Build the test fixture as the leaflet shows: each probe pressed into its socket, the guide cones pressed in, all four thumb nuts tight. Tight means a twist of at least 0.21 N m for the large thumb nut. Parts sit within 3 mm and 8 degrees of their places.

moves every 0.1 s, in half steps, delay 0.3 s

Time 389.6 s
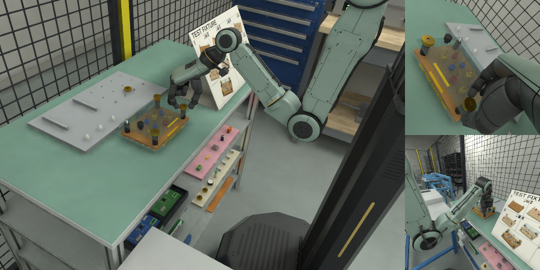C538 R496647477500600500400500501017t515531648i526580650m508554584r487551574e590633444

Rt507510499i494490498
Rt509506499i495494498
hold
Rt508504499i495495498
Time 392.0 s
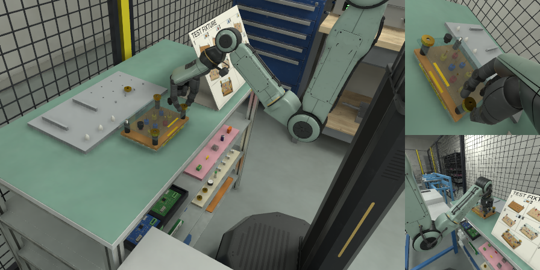C538 R496647477500600500400500501000t503542648i537569650m508554584r487551574e590633444

Rt511504499i494496498
Rt513504498i493496497
R500500500t513505498i492495497
Rt513507498i493494497
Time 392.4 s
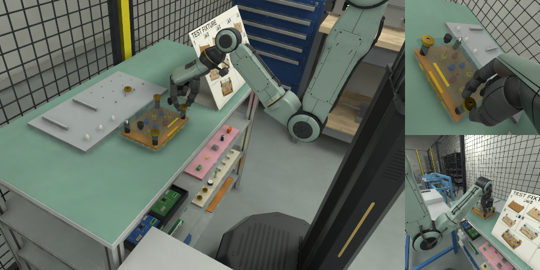C538 R496647477500600500400500501002t505541648i534570650m508554584r487551574e591633444

Rt512509498i495492498
hold
Rt504499500i498501500
Rt502496500i499504500
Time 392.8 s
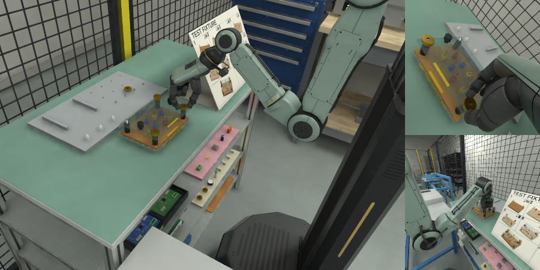C538 R496648477500600500400500500010t514535648i524575650m508554584r487551574e591633444

Rt500496499
Rt494498500i506502500
Rt486502500i512498500
Rt482507500i516493500
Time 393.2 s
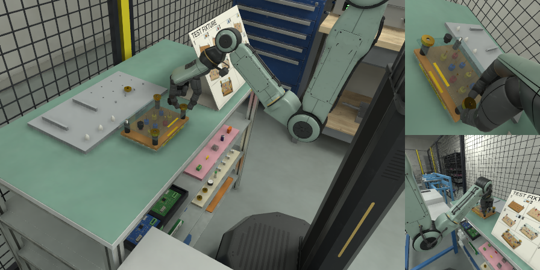C538 R496647477500600500400500501014t521533649i521578650m508554584r487551574e590633444

Rt487510499i512491499
Rt496510500i505491499
Rt504509500i498491499
Rt507509499i494491498
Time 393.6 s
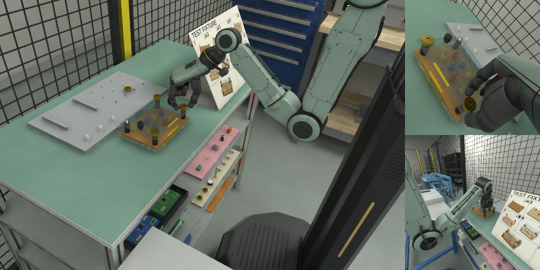C538 R496647477500600500400500501013t507534649i533577650m508554584r487551574e591633444

Rt509506499i495494498
Ri495495498
Rt509505500i495495498
R500500500t510505499i494496498
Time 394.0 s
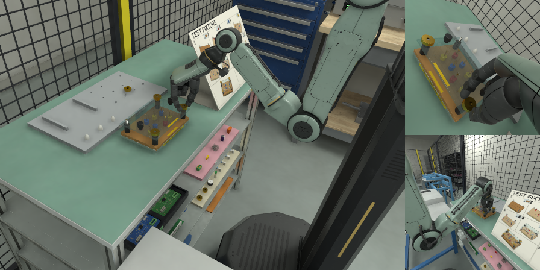C538 R496647477500600500400500501000t504542648i537568650m508554584r487551574e591633444

Rt512505498i493496497
Rt513505498i493495497
Rt513507498i493494497
Rt512509498i494492498
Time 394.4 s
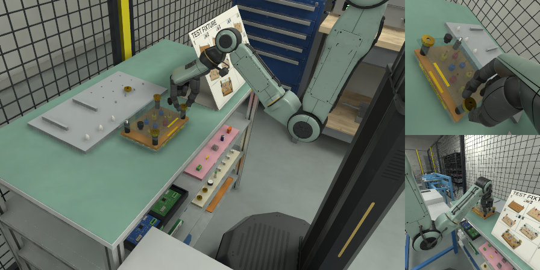C538 R496647477500600500400500500004t506540648i533571650m508554584r487551574e591633444

Rt509510498i496492498
Rt504500499i497500500
Rt502497499i499503499
Rt502496499i500504499
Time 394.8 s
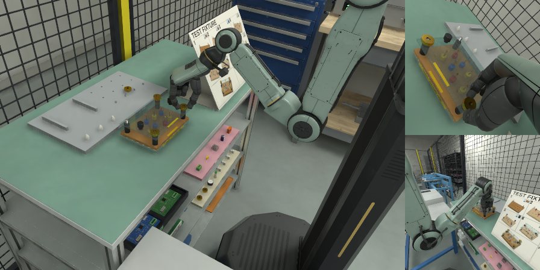C538 R496648477500600500400500501011t517535649i523576650m508554584r487551574e591633444

Rt497497500i503503500
Rt489500500i510500500
Rt483506500i515495500
Rt484509500i515491500
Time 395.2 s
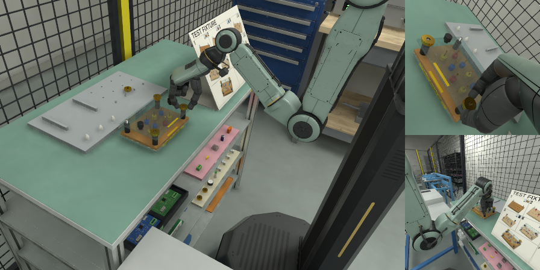C538 R496648477500600500400500501015t521532648i521578649m508554584r487551574e591633444

Rt492510500i508491500
Rt501509500i500491499
Rt507510499i494491498
Rt508509499i494492498
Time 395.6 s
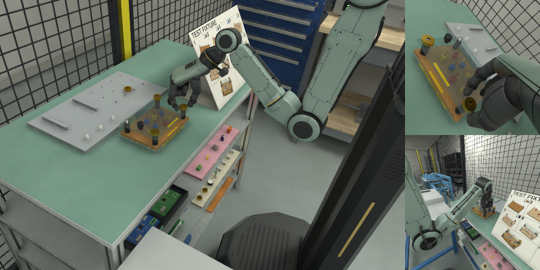C538 R496648477500600500400500501010t504536648i536575650m508554584r487551574e591633444

Rt508505500i496495499
Rt509504499i496496498
Rt510504499i495497498
Rt511504498i494497497
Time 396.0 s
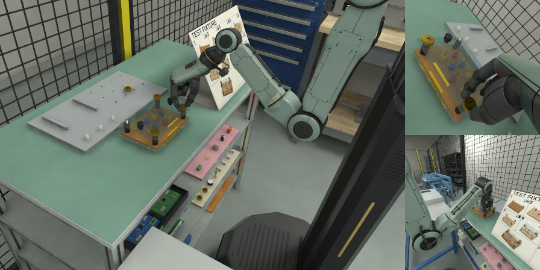C538 R496648477500600500400500501000t504543648i536567649m508554584r487551574e591633444

Rt512505498i493496497
Rt512506498i492495498
Rt512507498i493494498
Rt510508498i495493498
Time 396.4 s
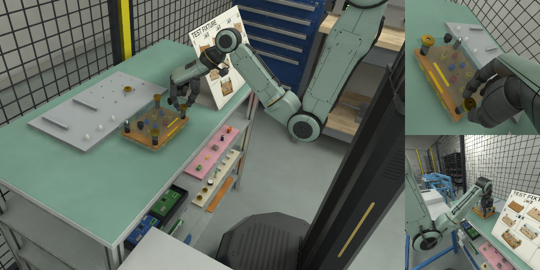C538 R496648477500600500400500501005t508539648i532571650m508554584r487551574e591633444

Rt508509498
Rt504498500i499502500
Rt503496500i499505500
Rt500496500i501504500
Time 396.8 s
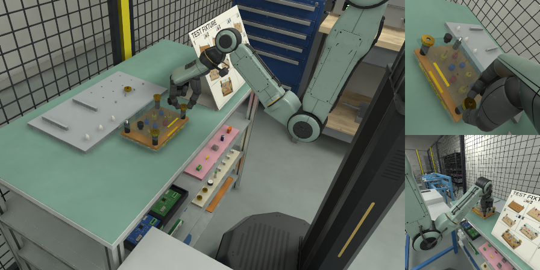C538 R496648477500600500400500501010t516535648i523575650m508554584r487551574e591633444

Rt492498500i507502500
Rt485503500i514497500
Rt483508500i516492500
Rt488510499i510491499
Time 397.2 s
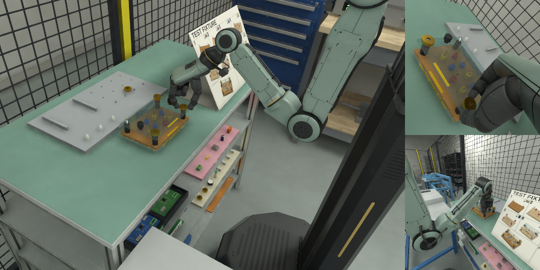C538 R496648477500600500400500501016t521532649i521579650m508554584r487551574e591633444

Rt497510499i503491499
Rt504510499i496491498
Rt508509499i494491498
Rt508506500i495494499
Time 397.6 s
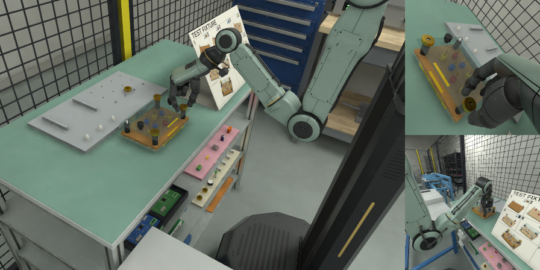C538 R496648477500600500400500501007t503538649i538573650m508554584r487551574e591633444

Rt509505500i496495499
Rt509504500i495495498
R500502500t511504499i494496497
Rt512504498i493496497
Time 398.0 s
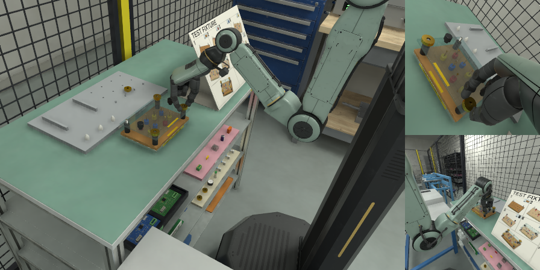C538 R496648477500600500400500501000t504542648i536568650m508554584r487551574e591633444

Rt513505498i492495497
Rt513507498i493494498
Rt512508498i494493498
Rt510509498
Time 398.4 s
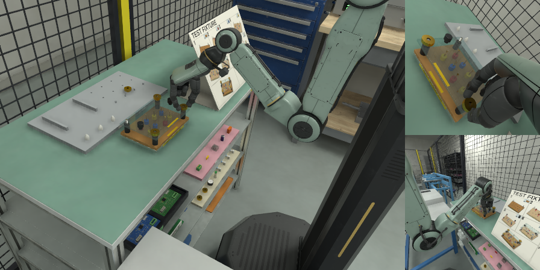C538 R496648477500600500400500501006t508538648i530573650m508554584r487551574e591633444

Rt505499500i498501500
Rt502496499i499503499
Rt501496499i500504499
Rt495498500i504502500
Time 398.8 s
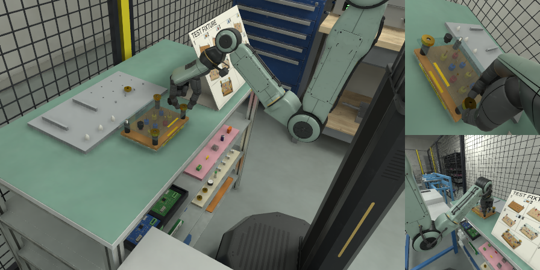C538 R496648477500600500400500501011t519535649i521576650m508554584r487551574e591633444

Rt487501500i511499500
Rt483507500i516494500
Rt485509500i514491500
Rt494509500i506491500
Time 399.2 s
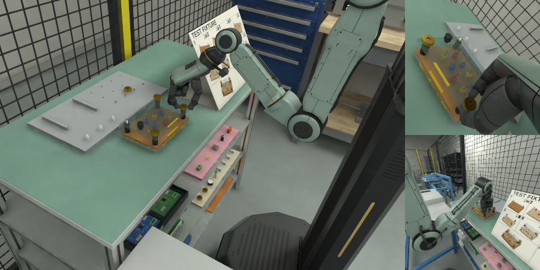C538 R496648477500600500400500501017t520531648i522580650m508554584r487551574e591633444

Rt502509500i498491499
Rt507510499i494491498
Rt509506500
hold
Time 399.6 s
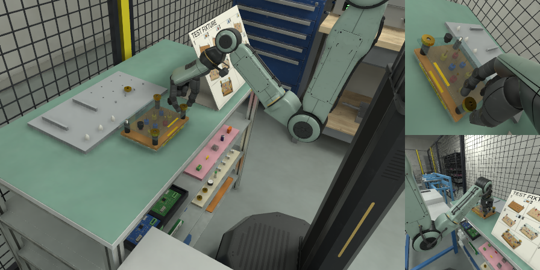C538 R496648477500600500400500501004t501539648i539571650m508554584r487551574e591633444

Rt509505499i495495498
Rt510504499i494496498
Rt512504498i493496497
Rt513505498i493495497
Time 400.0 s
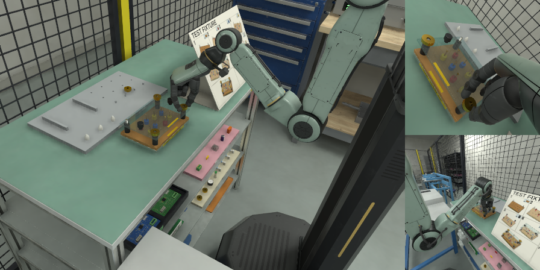C538 R496648477500600500400500501001t504542649i536569650m508554584r487551574e591633444

Rt513507498i493494497
Rt511508497i493493497
Rt510510497
Rt505501500i497500500
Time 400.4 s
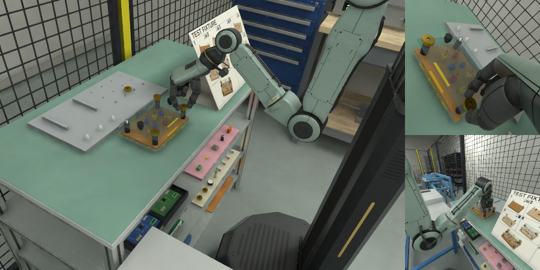C538 R496648477500600500400500500009t512536649i528574650m508554584r487551574e591633444

Rt502498500i499502500
Rt501496500i499504500
Rt498497499i502503499
Rt490500500i508501500
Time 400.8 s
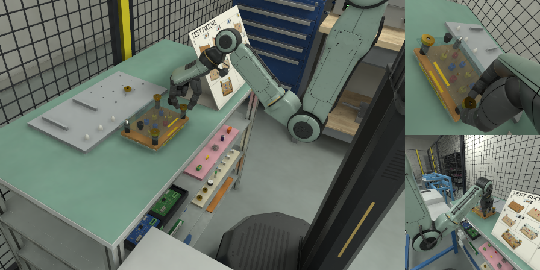C538 R496648477500600500400500501013t521534649i521577650m508554584r487551574e591633444

Rt484505500i515496500
Rt483509500i515492500
Rt490509500i509491500
Rt499509499i501491499
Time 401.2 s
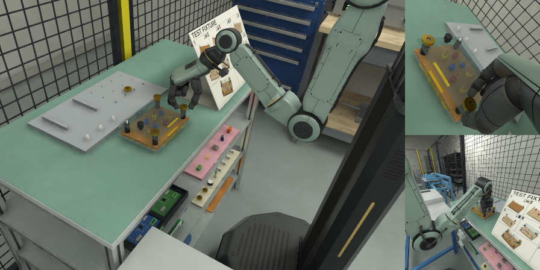C538 R496648477500600500400500501017t514531648i526580650m508554584r487551574e591633444

Rt506510499i496491498
Rt508509499i494491498
Rt508505500i496495499
Rt509504500i496496499
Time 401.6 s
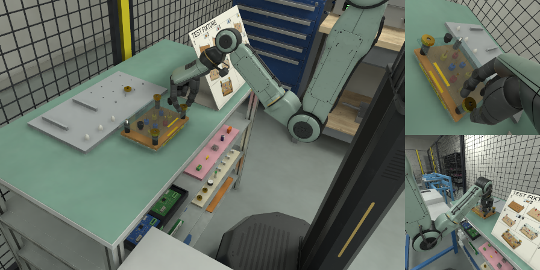C538 R496648477500600500400500501000t502542648i537569649m508554584r487551574e591633444

Rt510504499i495496498
Rt511504498i494497497
Rt512505498i493496497
Rt512506498i493495497
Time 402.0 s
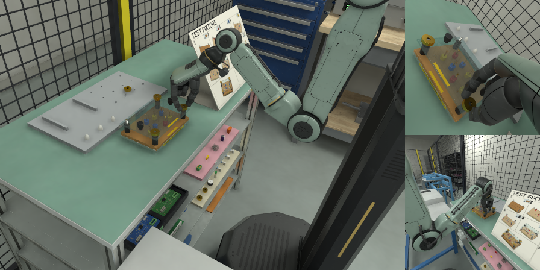C538 R496648477500600500400500501002t505541649i534569650m508554584r487551574e591633444

Rt512507498i493494498
Rt511508498i495493498
hold
Rt504499500i498502500
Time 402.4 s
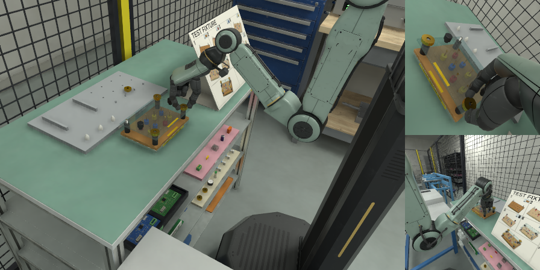C538 R496648477500600500400500501009t513536648i526574650m508554584r487551574e591633444

Rt503496500i499504500
Rt501496500
Rt494498500i506502500
Rt486502500i513498500
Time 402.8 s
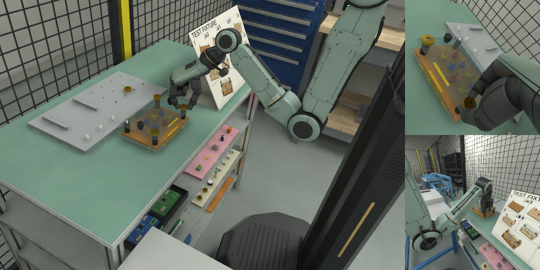C538 R496648477500600500400500501011t520535649i521576650m508554584r487551574e591633444

Rt482507500i516493500
Rt487509499i512491499
Rt495509499i504492499
Rt503509499i497492498
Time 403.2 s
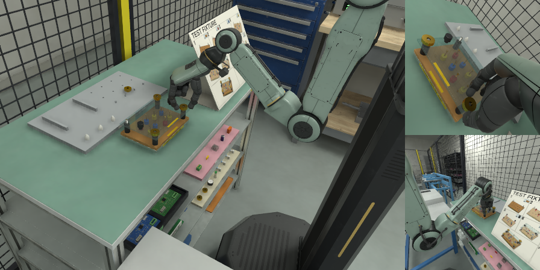C538 R496648477500600500400500501015t511533649i531578650m508554584r487551574e591633444

Rt507509499i494491498
Rt508506500i495494499
Rt508505500
Rt509504499i496496498
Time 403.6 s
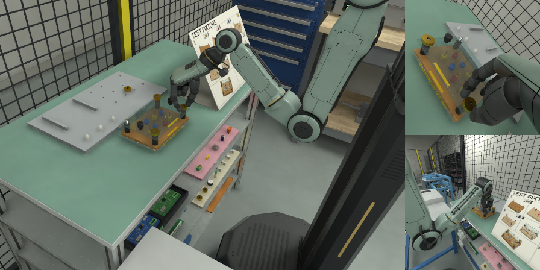C538 R496648477500600500400500501000t503542648i537568649m508554584r487551574e591633444

Rt510504499i494496498
Rt512504498i493496497
Rt513505498i493496497
Rt513506498i493494497
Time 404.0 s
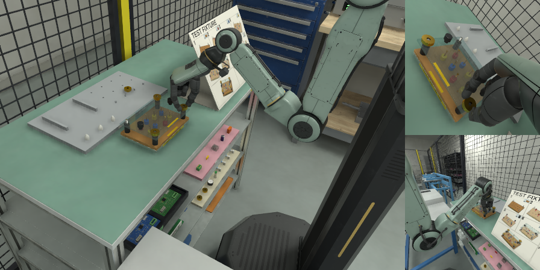C538 R496648477500600500400500501002t506541648i534570650m508554584r487551574e591633444

Rt512508498i494493498
Rt510509498
Rt505500500i498500500
Rt503497500i499503500
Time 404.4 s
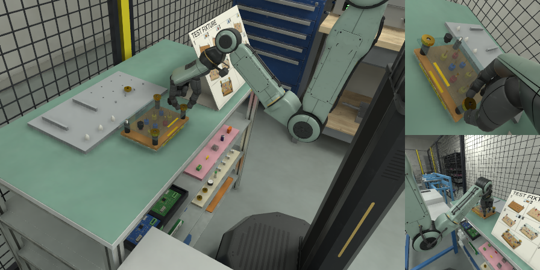C538 R496648477500600500400500500010t515535648i525575650m508554584r487551574e591633444

Rt501496500i499504500
Rt496497500i502503500
Rt489500500i510500500
Rt483505500i515495500
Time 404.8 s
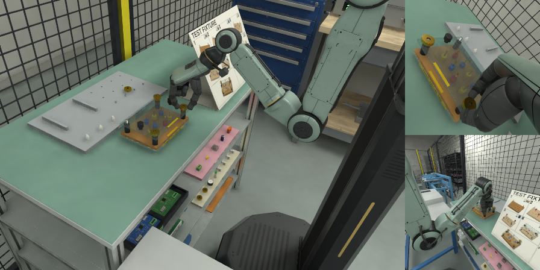C538 R496648477500600500400500501014t521533649i521578650m508554584r487551574e591633444

Rt484509499i515491499
Rt492509499i508491499
Rt501509500i500491499
Rt507510499i495491498
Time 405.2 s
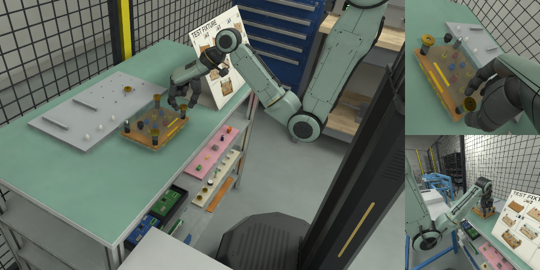C538 R496648477500600500400500501013t507534649i534577650m508554584r487551574e591633444

Rt508509499i494491498
Rt508505500i495495499
Rt508504500i495495498
Rt510504499i495496497
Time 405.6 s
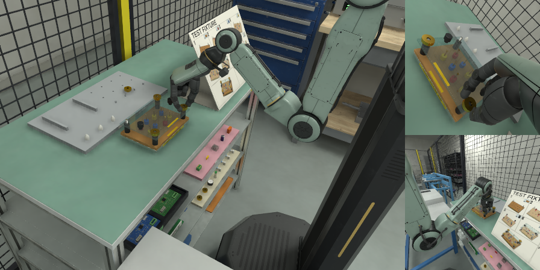C538 R496648477500600500400500501000t504542648i537568649m508554584r487551574e591633444

R500502500t511504498i493496497
Rt513505498i493496497
Rt513505498i492495498
Rt513507498i493493498
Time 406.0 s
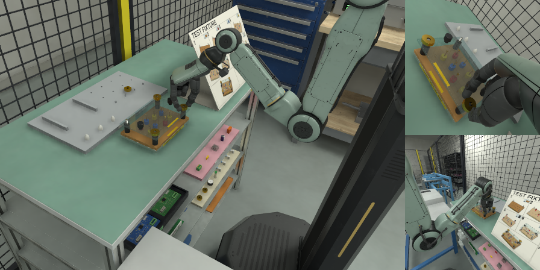C538 R496648477500600500400500501004t506540648i533571650m508554584r487551574e591633444

Rt511508498
Rt509509498i498492498
Rt505498500i499502500
Rt504495500i499505500
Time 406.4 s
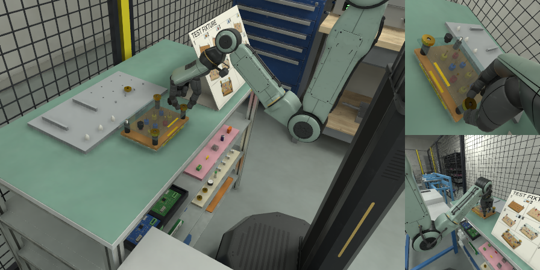C538 R496648477500600500400500500010t516536648i523575650m508554584r487551574e591633444

Rt501496500i500505500
Rt492498500i506502500
Rt485504500i513497500
Rt483508500i516492500
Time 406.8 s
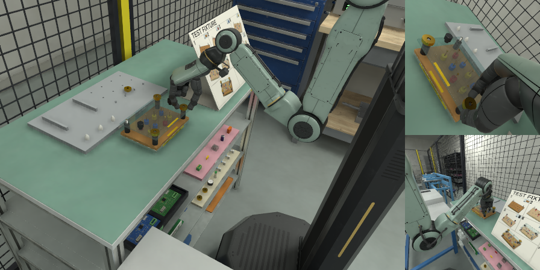C538 R496648477500600500400500500015t521532648i521578650m508554584r487551574e591633444

Rt488510500i511491500
Rt497509500i503491499
Rt505509499i497491498
Rt508509499i494491498
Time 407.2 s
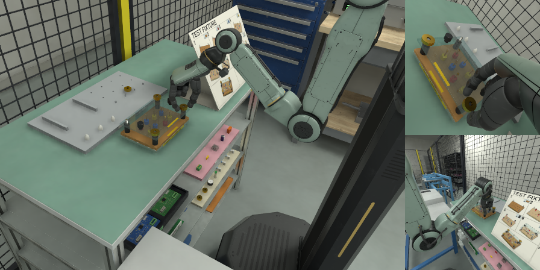C538 R496648477500600500400500501009t504536648i537575650m508554584r487551574e591633444

Rt508505500i495495499
Rt508504499
Rt509504499i495496498
Rt511503499i494497497
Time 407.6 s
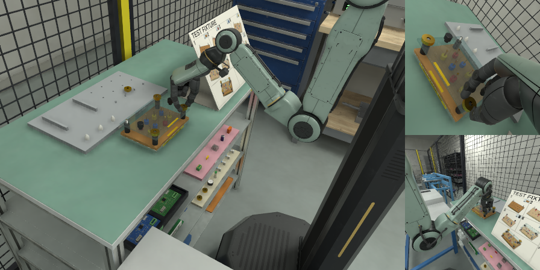C538 R496648477500600500400500501000t504543648i536568650m508554584r487551574e591633444

Rt513503499i493497497
Rt514504499i493497498
Rt515505499i493495498
Rt514507498i494494498
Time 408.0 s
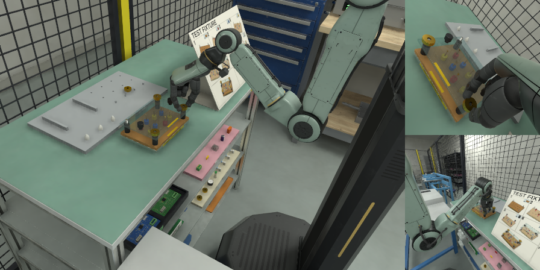C538 R496648477500600500400500500003t506540648i531571650m508554584r487551574e591633444

Rt514508498
Rt510507498i498494498
Rt509502499i499499499
Rt508496500i498505500
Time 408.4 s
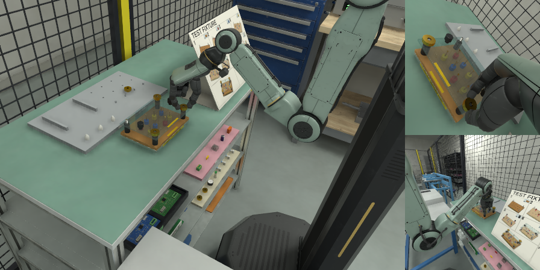C538 R496648477499600500400499500010t512536648i523575650m508554584r487551574e591633444

Ri498505500
hold
Rt500498500i500501500
Rt499499500i501501500
